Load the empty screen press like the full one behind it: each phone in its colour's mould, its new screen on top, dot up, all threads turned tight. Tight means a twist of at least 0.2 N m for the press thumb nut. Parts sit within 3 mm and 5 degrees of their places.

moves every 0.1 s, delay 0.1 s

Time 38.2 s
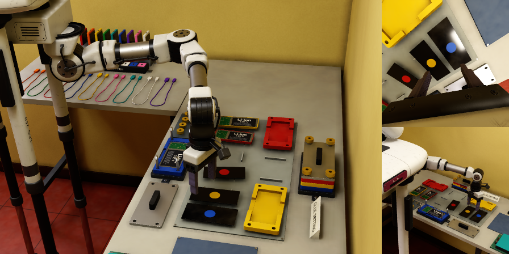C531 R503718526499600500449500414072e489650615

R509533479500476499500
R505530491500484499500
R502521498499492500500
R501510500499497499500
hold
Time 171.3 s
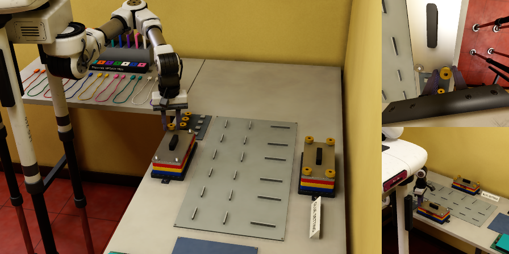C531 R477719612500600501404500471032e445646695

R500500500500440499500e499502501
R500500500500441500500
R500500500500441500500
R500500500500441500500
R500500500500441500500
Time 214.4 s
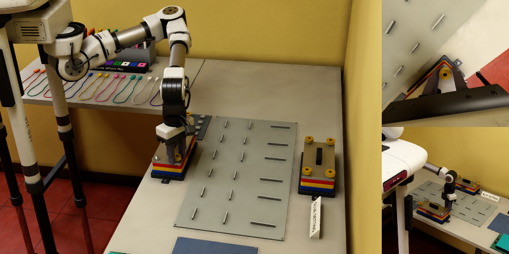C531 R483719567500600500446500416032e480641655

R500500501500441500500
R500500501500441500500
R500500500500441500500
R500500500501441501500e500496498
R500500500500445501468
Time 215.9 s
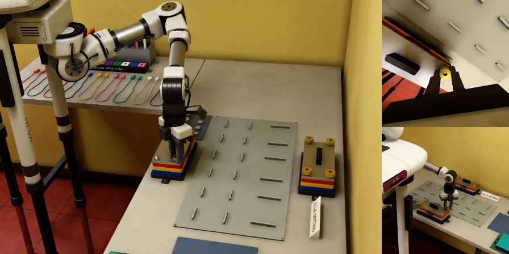C531 R483719567499600499538500408024e479639655

R500500500499559499500
R500500499499559499500
R500500499499559500500
R500500499499559500500
R500500499499559499500
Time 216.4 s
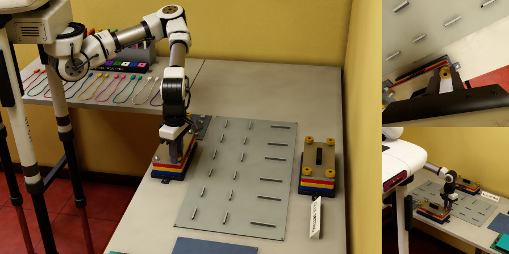C531 R483719567499600500438500421024e480642656

R500500499499559499500
R500500499499560500500
R500500499499560500500
R500500499499559500500
R500500499499559500500
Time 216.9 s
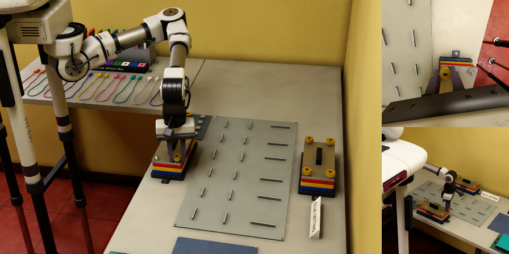C531 R483719567500600500401500515024e480644656

R500500499499559499500
R500500499499559499500e500508502
R500500499499559499500
R500500499499559499500
R500500499500560499500
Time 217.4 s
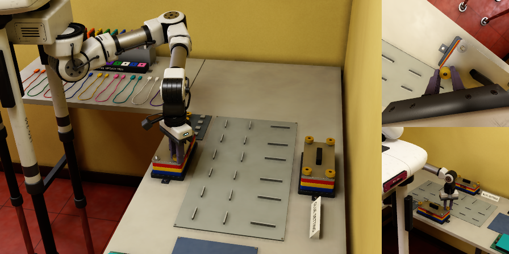C531 R483719567500600500465500593024e480647657

R499500499500560499500
R499500499500559500500
R499500499500559500500
R499500499499559500500
R500500499499559500500
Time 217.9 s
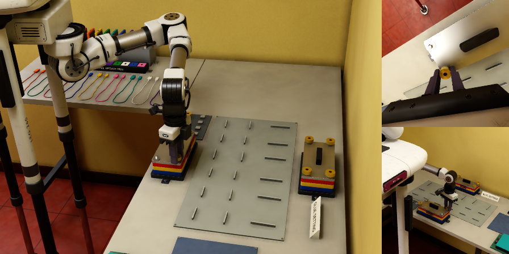C531 R483719567500600500564500577024e480648657

R500500500499559500500
R500500500499555499510
R500499500500536499508
R500499500500514500500
hold
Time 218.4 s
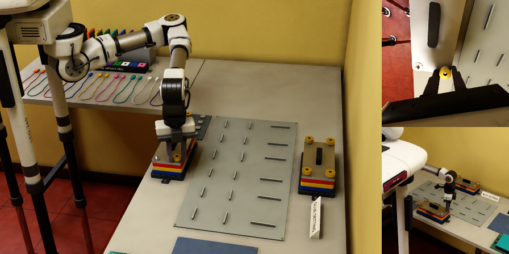C531 R483719567500600499599500513034e480649657

R500501500
R500501500500500500500
hold
hold
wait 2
R500500500500476500500
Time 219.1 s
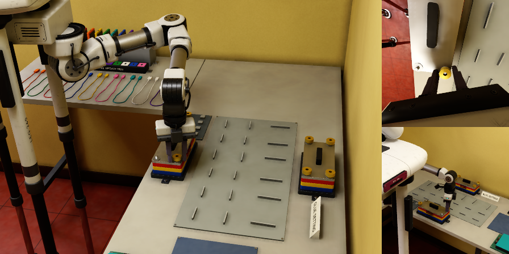C531 R483719567500600499599500513032e480649657

R500500500500452500500
R500500500500440500500e500499501
R500500500500439501500
R500500500500439501500
R500500500500439501500
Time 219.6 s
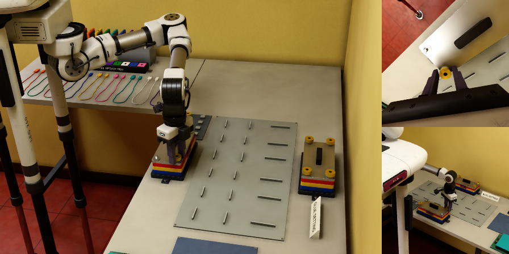C531 R483719567500600499544501590032e480648657

R499499499500439500500
R500500500500439500500
R500500500500439501500e500500500
R500500501500439501500
R500500500500439501500
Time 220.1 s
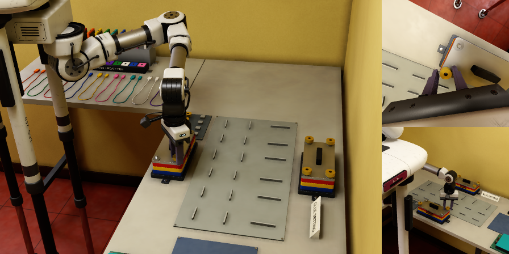C531 R483719567500600499441500581032e480647657

R500500500500439501500
R500500500500439501500
R500500500500439500500
R500500500501439500500
R500500500501439501500e500497500
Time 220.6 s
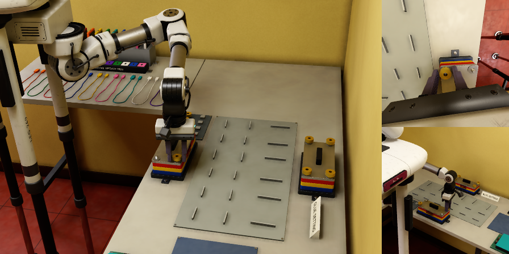C531 R483719567500600500401500485032e480644656

R500500500500439501500
R500500500500443500468
R500500500500463500500
hold
hold
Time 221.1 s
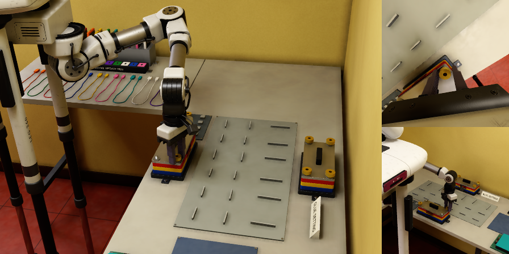C531 R483719567500600499439499421032e479642656

R500500500500500500500
hold
R499500500500504500500
R500500500500522500500
R500500500500542500500
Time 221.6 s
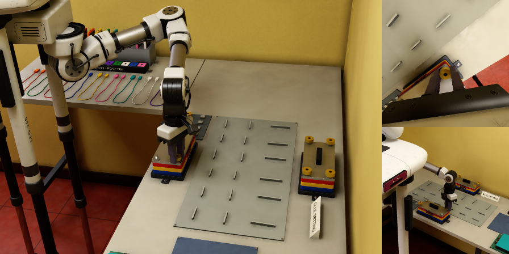C531 R483719567500600500430499428024e479642656

R500500500500554499500
R500500500500556499500
R500500500500556499500
R500500500500555500500
R500500500500556500500
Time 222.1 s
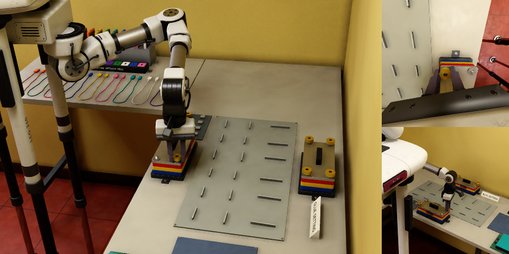C531 R483719567500600500402500518024e480644656

R500500500499556499500
R500500500499556499500e500507502
R500500500500555499500
R500500499500555499500
R500500499500556499500
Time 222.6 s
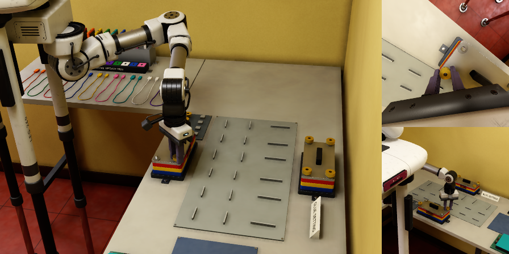C531 R483719567500600500461500592024e480647657

R500500499499556500500
R500500499499556500500
R500500499499556499500
R500500499499556499500
R500500499499556499500
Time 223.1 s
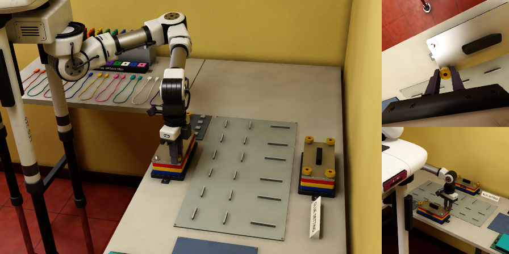C531 R483719567500600499556500583024e480648657

R500500499500553500500e501505499
R500500499500535500500
hold
hold
R500500500500501500500
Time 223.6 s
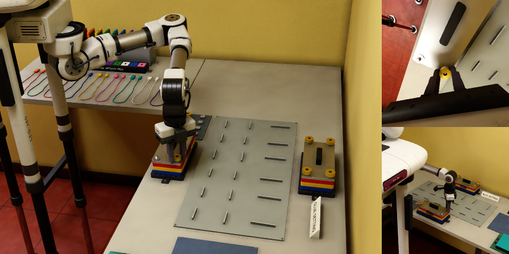C531 R483719567500600500589500546026e480649657

hold
hold
R500500500500500500510
hold
hold
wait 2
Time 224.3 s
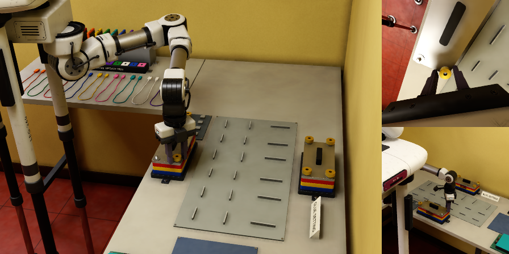C531 R483719567500600500589500545036e480649657

hold
R500494500
R500487500500498500500
R500476504500487500500
R500471510500474500500
R500477526500464500500
R501489542500460501500
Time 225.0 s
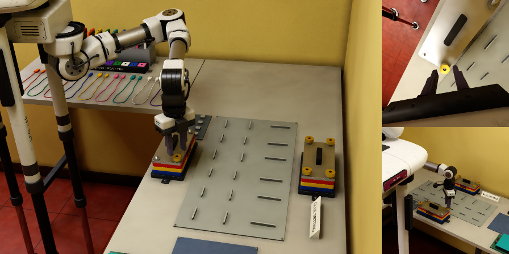C531 R483709570500600499575500566036e476642662

R502497552500460501500
R502499553500461500500
R502500553501461500500
R502500553501461501500
R502500553501461501500
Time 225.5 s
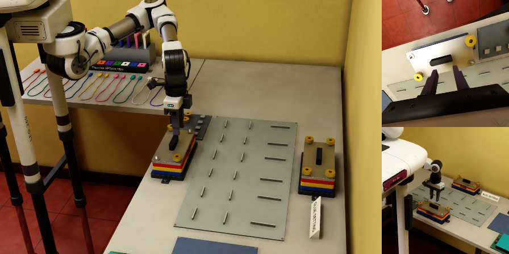C531 R484708596500600499513500599036e457639685

R502500552500461500500
R502500552500461500500
R502500553500462500500
R502500553501462501500
R502501552501461501500
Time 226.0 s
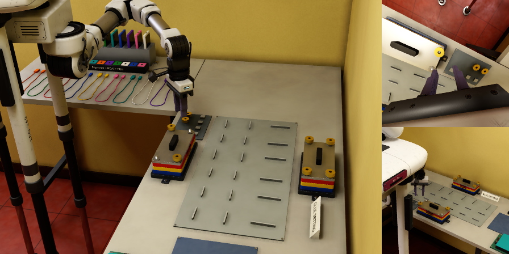C531 R485708624500600499446501584036e432637700

R502504551501459500500
R502509549500458500500
R501520539500457500500
R501531526500458500500
R501538513501463500500
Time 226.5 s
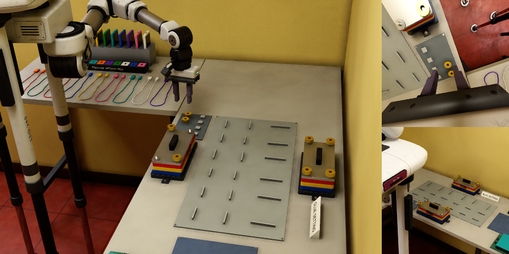C531 R486714648500600500403500524036e417638705

R501537505501469500500
R500528500500480500500
R500518500500489500500
R500508500
hold
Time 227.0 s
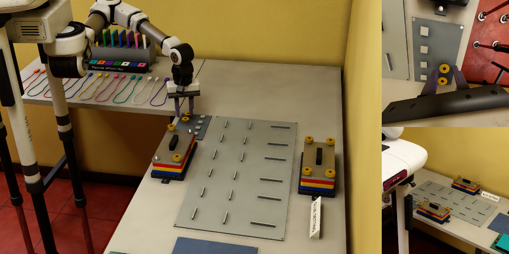C531 R487728650500600500401500484036e420644705

R500500500
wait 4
R501502500500498500500
R502505500500496500500
R502510500
R501512500
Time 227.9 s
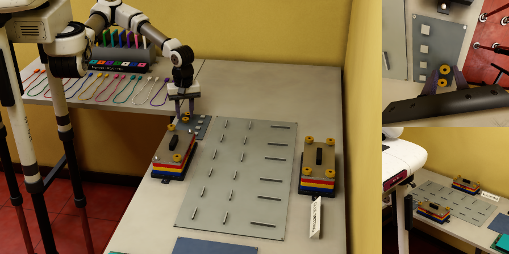C531 R487730650500600500402500481036e420645705

R500510499
R500507499
R500503500
hold
R500500501500500499464
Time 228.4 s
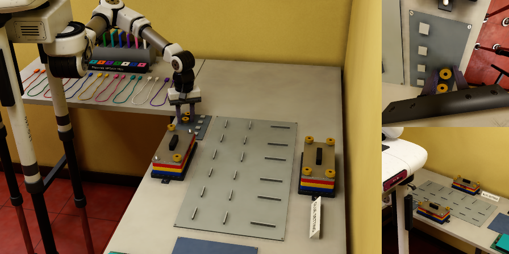C531 R487734650500600500402500481036e421647705

R500500500
R500500500500500500500
hold
hold
hold
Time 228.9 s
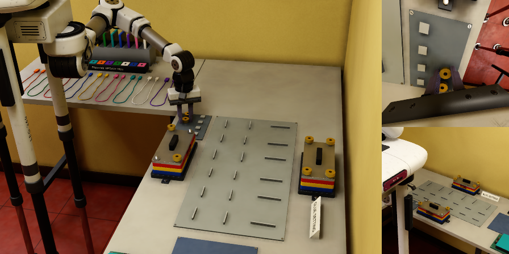C531 R487734650500600500402500481025e421647705

hold
hold
R500494500e498501500
R500488499500497500500
R500482496500482500500
R501479492500466500500
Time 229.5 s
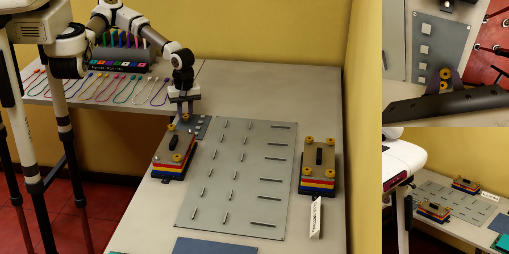C531 R487729650500600500404500471024e420645705

R502481484500455501500
R503485476500451501500
R503488472500450500500
R504488471500449500500
R504488471499449500500
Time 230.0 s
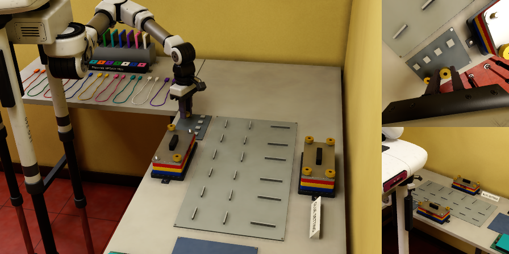C531 R489721638500600500459500409024e429640702

R504488471499449500500
R504489471500449500500e523493489
R504489471500449500500
R504489471500449500500
R504488471500450501500
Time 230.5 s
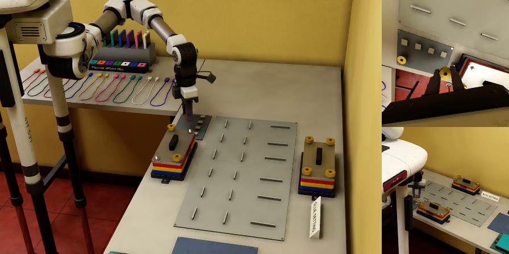C531 R491715622500600500547500412024e440635695

R504488471500450501500
R504490472499449500500
R503496476500449500500
R502503482500452500500
R501509490500465500500
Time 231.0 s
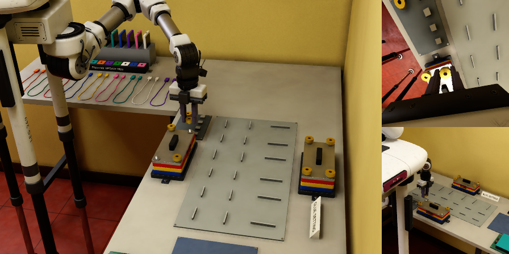C531 R492712609500600500598500481024e451628686

R501510497499480500500e505504498
R500507500499491500500e502506501
R500503501500497500500
hold
hold
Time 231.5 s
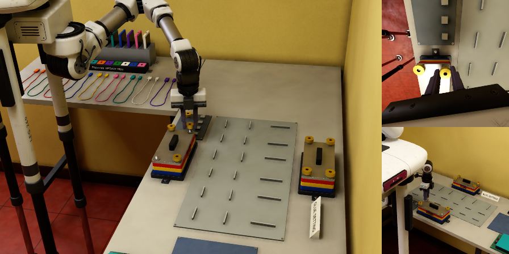C531 R492715609500600499600500499024e452629685

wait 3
R500501500
R500503500
R500504499
R500503499
R500503500
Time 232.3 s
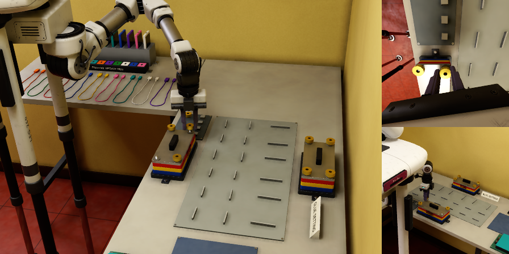C531 R492716608500600499600500499024e453629685

R500504500
R500505500
R500506500500504500500
R500506500500524500500
R500506501500546500500
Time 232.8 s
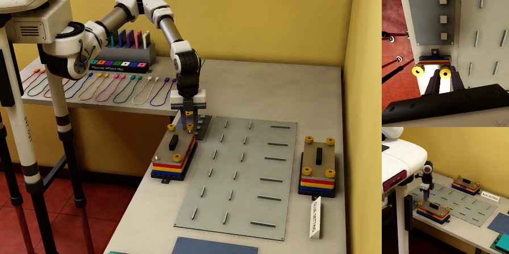C531 R492717608501600500599499486025e453630685

R500506501500559500500
R500505500500562500500
R500501499500562500500
R500501499500561500500
R500501499500561500500
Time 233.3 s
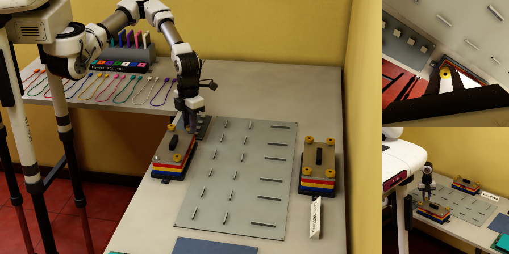C531 R492718609500600500536500407024e453635687

R500501499500562500500e501512503
R500501499500562500500
R500501499499562500500
R500501499499562500500
R500501499500561499500
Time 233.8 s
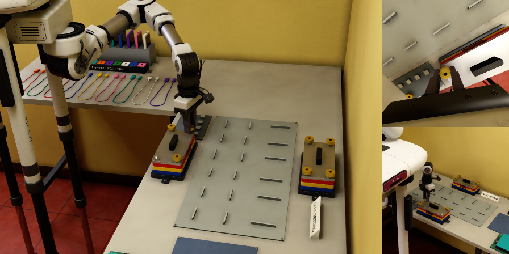C531 R492718609500600500433500426024e453639688

R500501499499561499500
R500501499499562500500
R500501499500562500500
R500501499500562500500
R500501499500562500500
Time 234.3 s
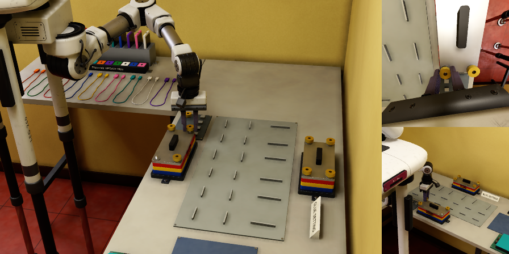C531 R492718609500600500403500525024e453642689

R500501499500561500500
R500501499500561500500
R500501499500562500500
R500501499499562500500
R500501499499562500500
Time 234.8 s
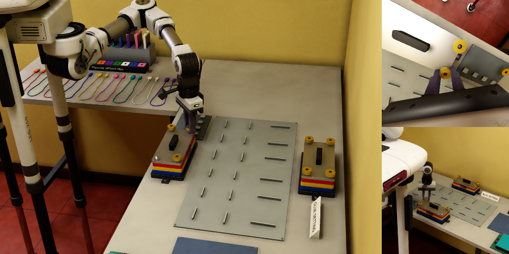C531 R492718609500600500478500598024e453644689

R500501499500562499500
R500501499500561499500
R500500499499561500500e499507502
R500500499500558500500
R500500499500538499500
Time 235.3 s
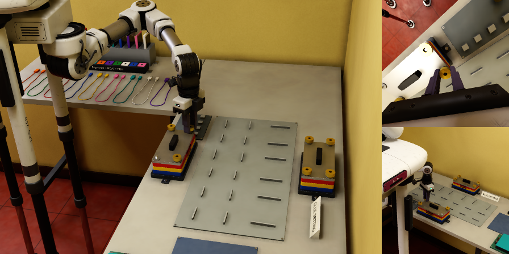C531 R492718609500600500576500565024e453646689

hold
hold
hold
R500500499500500500510
R500500499500500500508
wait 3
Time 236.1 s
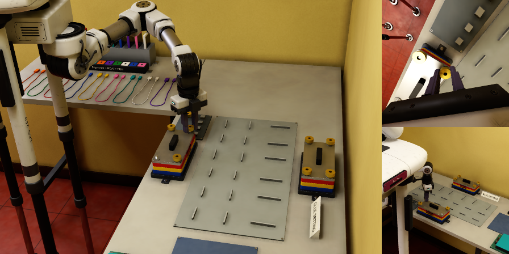C531 R492718608500600500584500555034e453647689

hold
R500500500500487500500
R500500500500465500500
R500500500500448500500
R500500501500442500500
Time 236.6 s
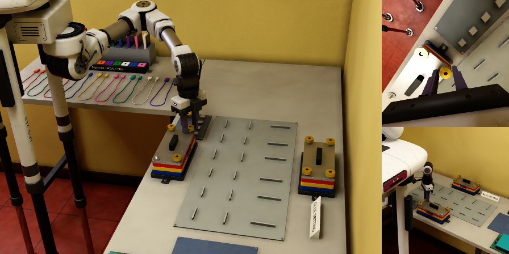C531 R492718608500600500562500578032e453646689

R500500501500441500500e500500500
R500500500499441500500
R500500500499441500500
R500500500500440501500
R500500500500440501500
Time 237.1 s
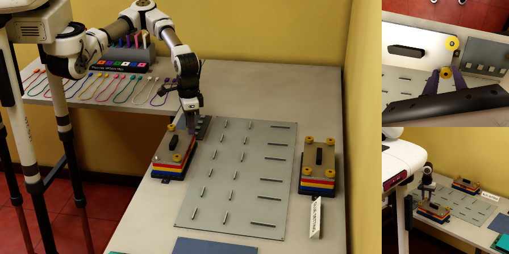C531 R492718609501600500463500593032e453644689

R500501500500441500500
R500501500500441500500
R500500500500441500500
R500500500500441500500
R499500500499441500500
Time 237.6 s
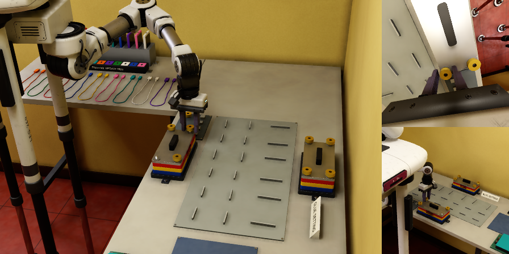C531 R492718609500600500401500513032e454641688

R499500500499441501500
R500500500500441501500
R501500500500441500500e500497499
R500500500500441500500
R500500500500441500500
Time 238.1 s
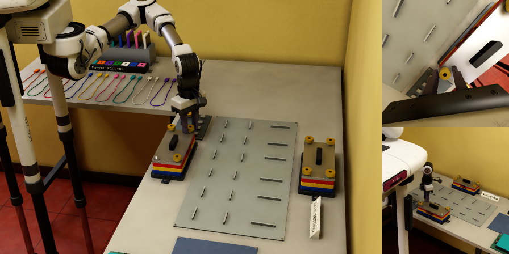C531 R492718608500600500440500420032e453639688

R500500500500441501500
R500500500500441501500
R500500500500441500500
R500500500500441500500
R500500500500441500500e500494498
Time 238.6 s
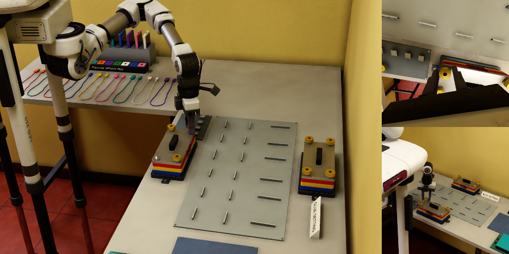C531 R492718608500600499540499409032e453635687

R500500500500441501500
R500500500500441501500
R500500500500453500468
R500500500500476500500
hold
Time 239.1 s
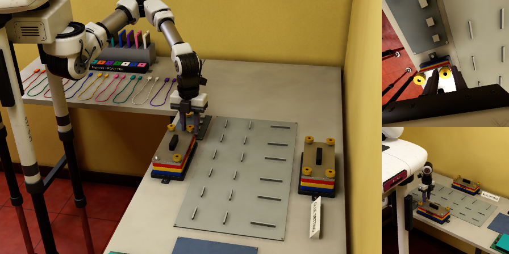C531 R492718609501600499598499478032e453632686

hold
hold
hold
R500500500500513500500
R500500500500535500500
